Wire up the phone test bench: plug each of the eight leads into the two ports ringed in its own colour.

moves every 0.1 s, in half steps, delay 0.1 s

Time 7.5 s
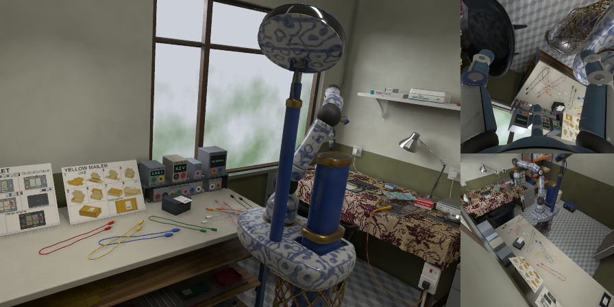C515 R630590678500600501421501438142t500418647i571541647m429541647e607547602

R476512507t500507500i494497500m506497500
R460518514t500512500i490494500m510494500
R449524517t500511500i490495500m510495500
R436530521t500508499i491495499m509495499
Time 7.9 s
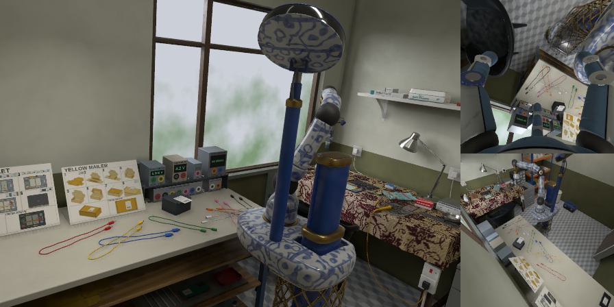C515 R625593680500600501421501438133t500426647i565537647m435537647e605547602

R429534523t500506500i491495500m509495500
R431532521t500505500i491494500m509494500
R442528518t500506500i490494500m510494500
R459520513t500507500i490494500m510494500
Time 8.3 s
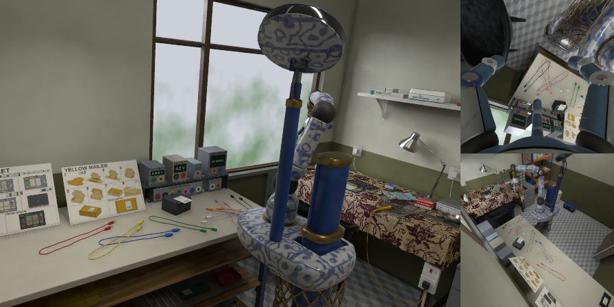C515 R611599684500600501421501438109t500435647i553531647m447531647e601545604

R473512510t500508500i490494500m510494500
R487506504t500508500i490494500m510494500
Rt500508500i490494500m510494500
Rt500508500i489494500m511494500
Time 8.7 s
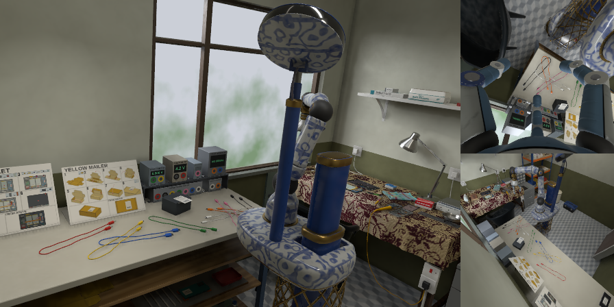C515 R604603687500600501421501438084t500445647i541524647m459524647e599544605

Rt500508500i489494500m511494500
Rt500511500i489494500m511494500
Rt500512500i489494500m511494500
R499498501t500512500i489494500m511494500
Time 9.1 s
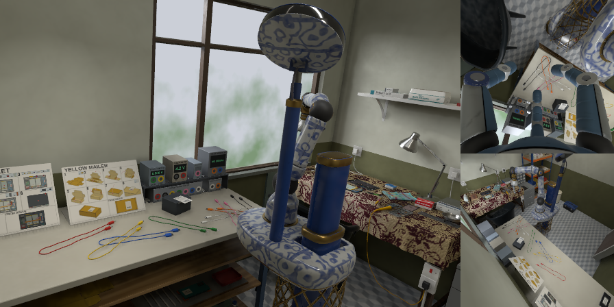C515 R604603686500600501421500438061t500454647i530517647m470517647e599544605

R494496503501504499500t500512500i495497500m505497500
R489492509504512496500t500512500i495497500m505497500
R480486514507520496500t500512500
R470480521510528493500t500502499i494497498m506497498
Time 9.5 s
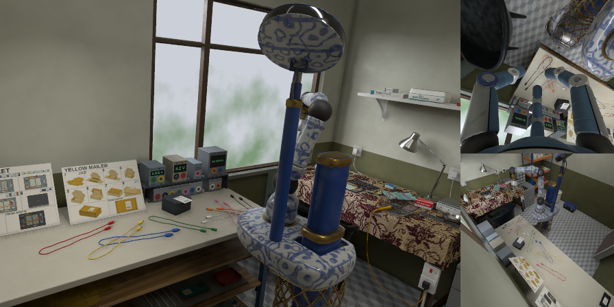C515 R603602687501600502419502441034t500471647i520511647m480511647e597544605

R460478528514536491500t500505497i490494495m510494495e460490503
R451478533517542491500t500501500i500500499m500500499
R441482537518546493500t500506499i497498499m503498499
R429488543521552496500t500509498i493496497m507496497
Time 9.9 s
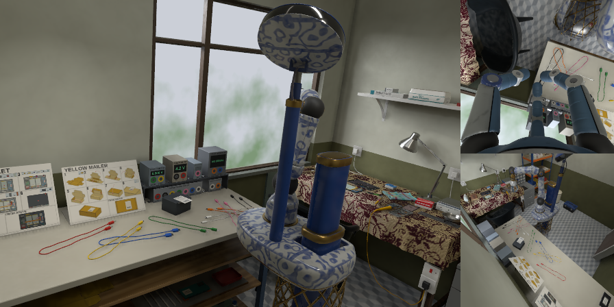C515 R595597693508599511407512465018t500478645i512507644m488507644e588541606

R419496550523558497500t500512495i487493493m513493493
R414506552523560500500t500498502i506503503m494503503
R405522558524562504500
R401538560525566508500e427506540
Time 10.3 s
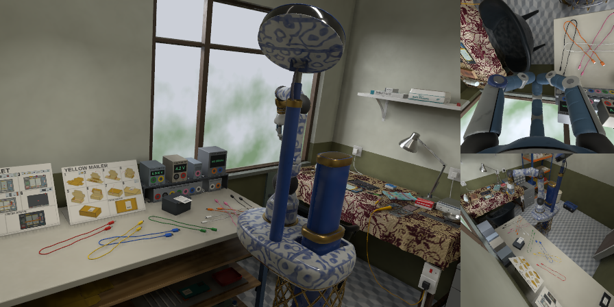C515 R578596704518596521402516508004t500487643i507504642m493504642e574540610

R398556557523566511500e435512545
R401574554520568517500e439518552
R400590550518568521500i501501500m499501500e442524558
R404604545516570524500e448528564
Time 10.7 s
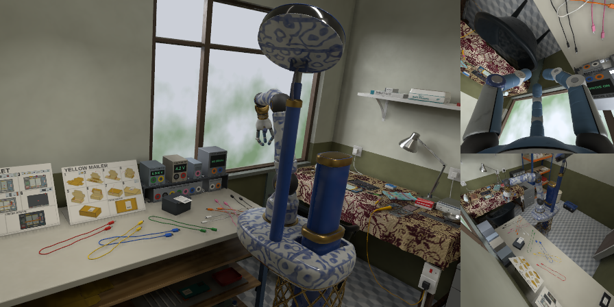C515 R557607716522594526417504556023t500480647i517509647m483509647e557543620

R411614535511570525500e455532565
R417624527507570527500e463536565
R422626518504568527500e472540565
R429620509500566528500e480540562
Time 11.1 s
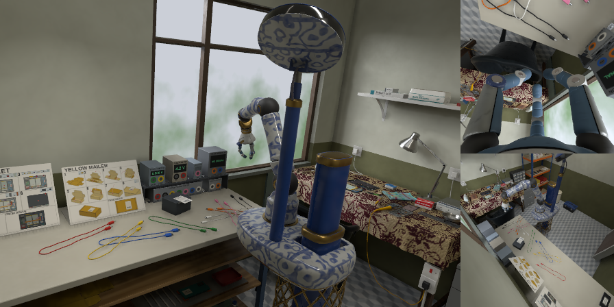C515 R537632724518596523457487589024t500480647i517510647m483510647e546550635

R436614502497564528500e489538559
R445606496496562527500e494538554
R450596490496558524500e500536548
R456582487493552521500e503532542
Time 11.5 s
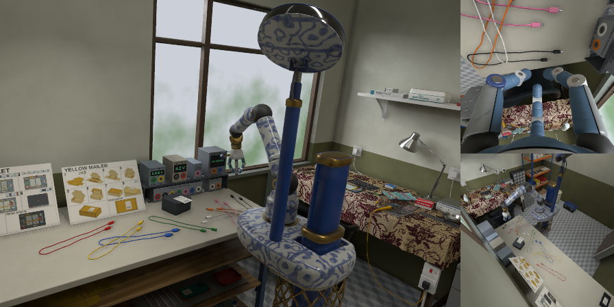C515 R522657725509599515506485599024t500480647i517510647m483510647e542559648

R465566487493544518500e504528538
R472552489493536516500e504524530
R479538490494528511500e504518521
R484524493496518507500e504512516
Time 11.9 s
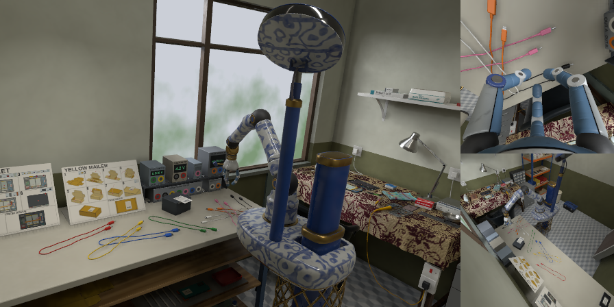C515 R514673723499600508541493591024t500480647i517510647m483510647e543566656

R493510499499508504500
hold
R501500499500500500500
hold
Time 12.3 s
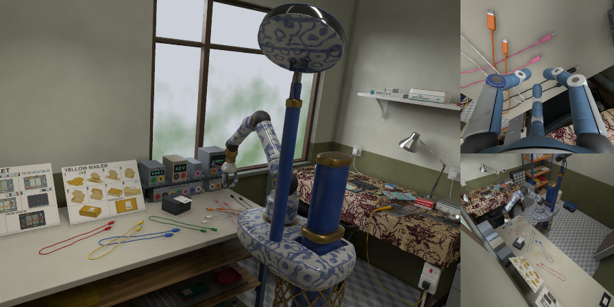C515 R511676722496600506548496587024t500480647i517510647m483510647e543567658

hold
R500510500
R500522500
R500534500
R500542500
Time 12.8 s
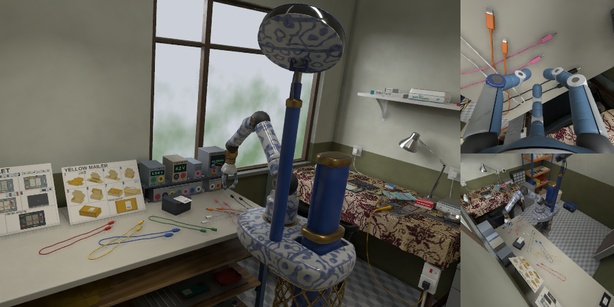C515 R512678722496600506548497587024t500480647i517510647m483510647e543568659

R501546499
R501542499
R500532500
R500524500
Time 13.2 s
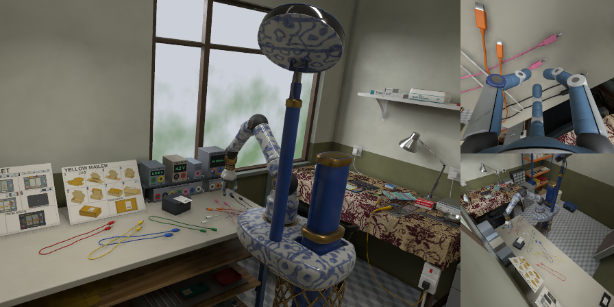C515 R512687722497600506548497587024t500480647i517510647m483510647e541573662

R500514500
hold
hold
hold
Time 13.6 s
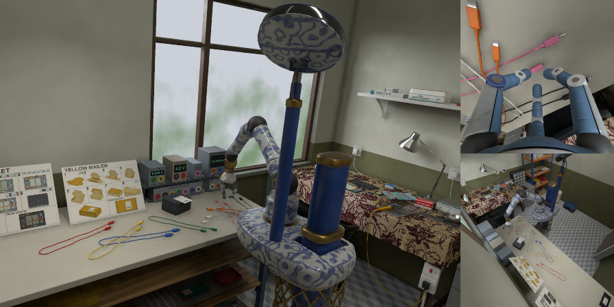C515 R512691722496600506548497587024t500480647i517510647m483510647e540575664

R501510501
R500522503
R500530503
R500532503
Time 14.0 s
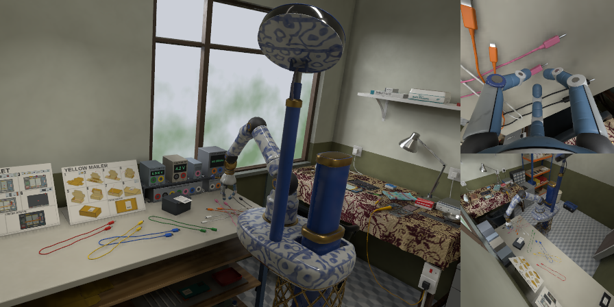C515 R512693722496600506548497587024t500480647i517510647m483510647e540576664

R500528503
R499524501
R500518500
R500514500
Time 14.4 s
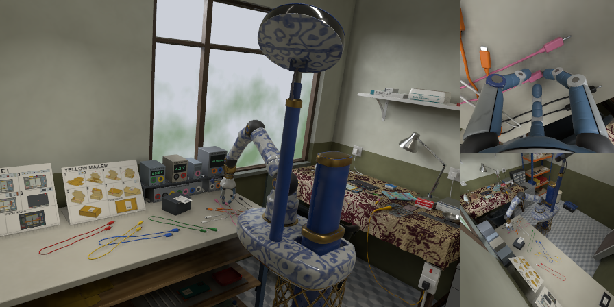C515 R511700723496600506548497587024t500480647i517510647m483510647e539580667

R500514500
R501514499
hold
hold
hold
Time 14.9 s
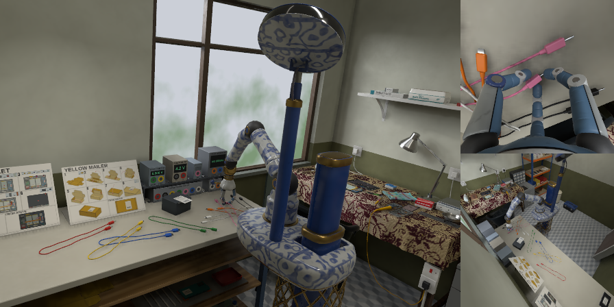C515 R511702723496600506548497587024t500480646i518510647m483510646e538582668

Rt500504500m504498500
Rt500503499i495497498m504498499
Rt500505498i492495497m506496497
hold
Ri495497498
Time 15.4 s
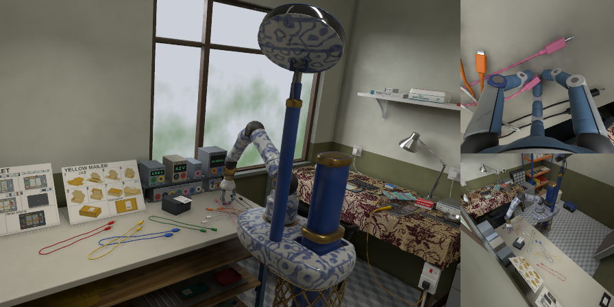C515 R511702723496600506548497587016t500484645i514508645m487508645e538582668

Ri496498498m503498499
hold
hold
R503504500507500504500
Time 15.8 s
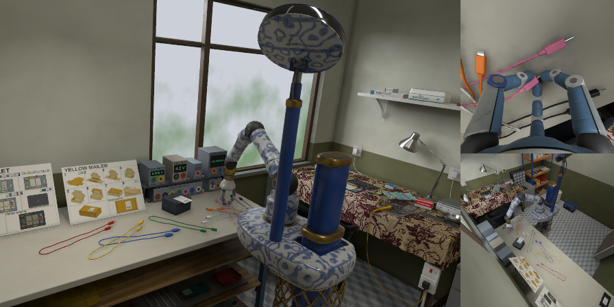C515 R511702723496600506548497587014t500484645i513508645m488507644e538582668

R503504497520500511500
R504502496530500516500
R504502496533500518500
R504504496533500518500t500501500i500500501
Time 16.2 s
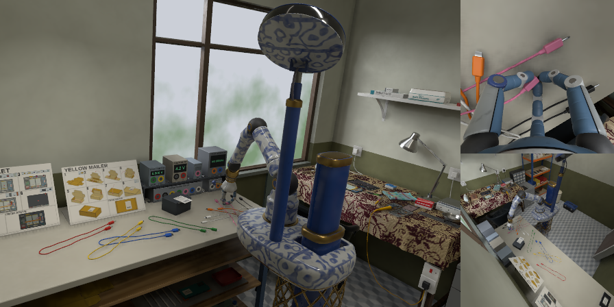C515 R511702722487597521549488586011t500485644i511506644m489508644e541578666

R507504496533500518500t500501500m502497498
R507504496533500518500
R506504497533500518500m502496499
R504504496533500518500m502496499
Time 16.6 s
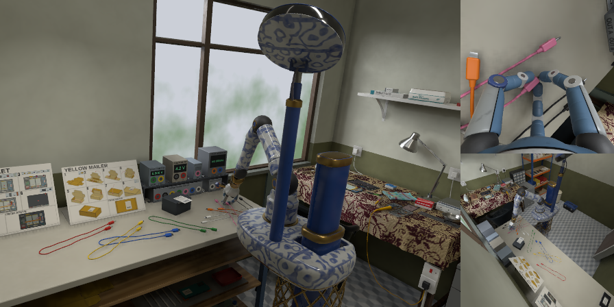C515 R512701722474586543552475582011t500486644i511507645m489508644e547574666

R503506494533500518500
R503506494533500518500i499499500m503496498
R504506496533500518500i498498499e503542528
R503506497531500520500
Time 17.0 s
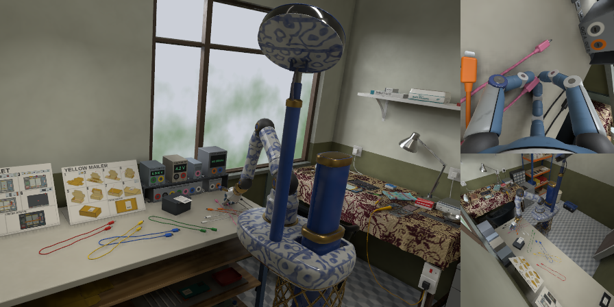C515 R512701721463569562556464574011t500486644i511506645m488508645e550578670

R503506497533500518500
R503504497527500516500
hold
hold
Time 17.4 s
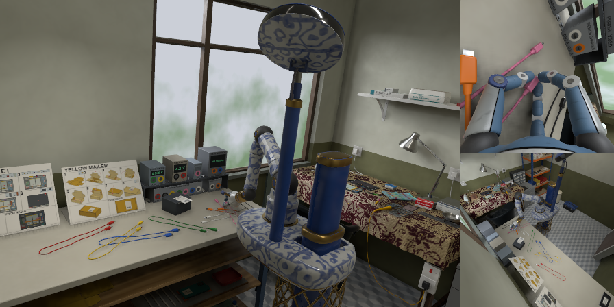C515 R513701721455552573561457567010t500486644i509505644m489508645e551589676

hold
Rt500505499i495498497m506493496
R500500500t500510496i489494493m512490492
Rm512489492
Rt500511495i493496496m513489491
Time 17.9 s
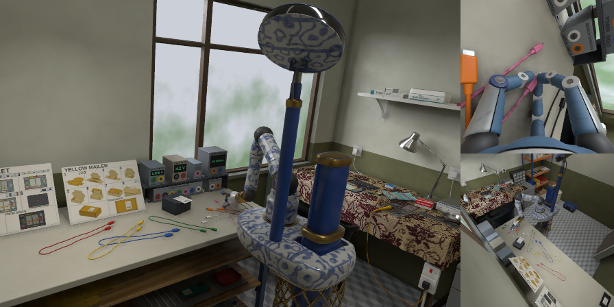C515 R513701721455550574561457567006t500486645i506503642m490507644e551589677

Ri495497497
R500498500m512489491
R500496500m512488491
R500494500
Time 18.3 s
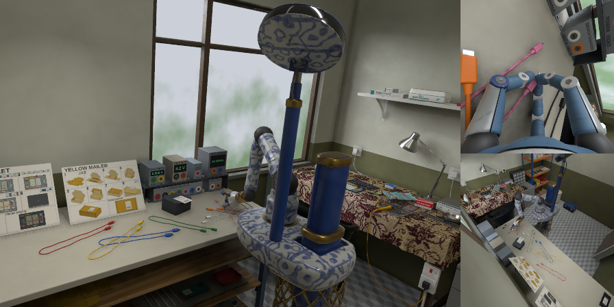C515 R513701721455550574561457567005t500487645i505502641m490507644e551589677

R500488500
R500484500
R500480500
R500476500i495498498m511487491
